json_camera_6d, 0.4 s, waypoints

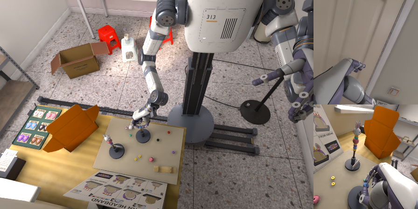R -90 132 1000, 2 82 58, -100 -3 8, 3, tips 18 33 106, 19 59 108, 6 43 68, -10 41 61, -21 40 55. L 275 -20 420, -78 58 22, -27 -64 72, 96, tips 15 12 123, 21 -106 124, 4 -106 125, -13 -107 122, -28 -104 102. Base. Camera 1032, -5 -54 -84
{"right": {"position": [-0.090, 0.132, 1.000], "rotation": [-0.078, 0.578, -0.813, -0.997, -0.028, 0.076], "gripper": 0.003, "thumb": [0.018, 0.033, 0.106], "index": [0.019, 0.059, 0.108], "middle": [0.006, 0.043, 0.068], "ring": [-0.010, 0.041, 0.061], "little": [-0.021, 0.040, 0.055]}, "left": {"position": [0.275, -0.020, 0.420], "rotation": [-0.561, -0.506, -0.655, -0.266, -0.638, 0.722], "gripper": 0.096, "thumb": [0.015, 0.012, 0.123], "index": [0.021, -0.106, 0.124], "middle": [0.004, -0.106, 0.125], "ring": [-0.013, -0.107, 0.122], "little": [-0.028, -0.104, 0.102]}, "base": [0.000, 0.000, 0.000]}

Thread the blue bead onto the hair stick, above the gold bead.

{"right": {"position": [-0.090, 0.131, 0.999], "rotation": [-0.081, 0.575, -0.814, -0.996, -0.030, 0.078], "gripper": 0.005, "thumb": [0.018, 0.031, 0.106], "index": [0.019, 0.061, 0.108], "middle": [0.006, 0.044, 0.066], "ring": [-0.010, 0.041, 0.061], "little": [-0.021, 0.040, 0.055]}, "left": {"position": [0.275, -0.020, 0.420], "rotation": [-0.561, -0.506, -0.655, -0.266, -0.638, 0.722], "gripper": 0.096, "thumb": [0.015, 0.012, 0.123], "index": [0.021, -0.106, 0.124], "middle": [0.004, -0.106, 0.125], "ring": [-0.013, -0.107, 0.122], "little": [-0.028, -0.104, 0.102]}, "base": [0.000, 0.000, 0.000]}
